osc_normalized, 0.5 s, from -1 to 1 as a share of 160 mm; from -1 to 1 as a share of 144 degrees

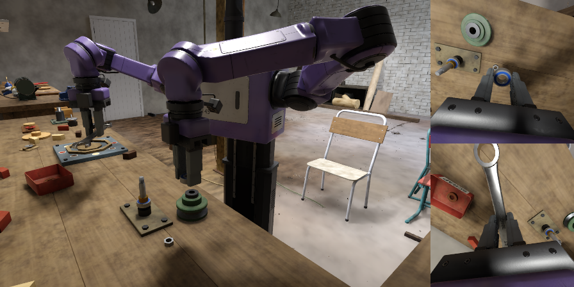R 442 -234 181, 0 0 -100, -57 82 0, 19. L 489 141 153, 0 0 -100, 31 95 0, 33. Base. Camera 874 454 379, -80 -51 -30, -54 84 -1

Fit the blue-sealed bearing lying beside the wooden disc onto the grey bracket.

[0.000, 0.000, 0.000, 0.000, 0.000, 0.000, 0.97, -0.032, -0.669, -0.075, 0.000, -0.001, -0.070, 0.50, 0.000, 0.000, 0.000]
